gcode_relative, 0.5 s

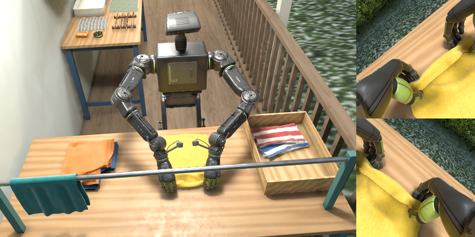R 638 -89 824, -5 13 -99, 98 19 -2, 31, tips 15 24 124, 21 69 125, 4 69 125, -12 70 121, -28 72 109. L 632 76 823, -5 -14 -99, -98 19 3, 31, tips 15 -24 124, 21 -70 126, 4 -70 125, -13 -70 122, -27 -72 109. Base. Camera 1617 -79 2119, -75 2 -66, 6 100 -3

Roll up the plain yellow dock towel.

T1 G91 G1 X-1.8 Y0.1 Z0.2 A0.5 B-1.5 C0.0 S30.8
T2 G91 G1 X-0.9 Y-1.1 Z-0.7 A-0.2 B-2.0 C0.0 S30.3
